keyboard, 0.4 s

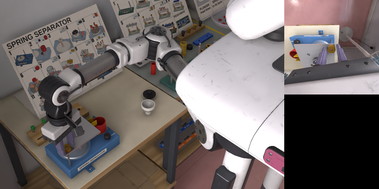R -222 852 716, 0 100 0, -54 0 -84, 30. Base. Camera 989, 0 67 75, 100 0 0

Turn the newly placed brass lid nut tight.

> q46
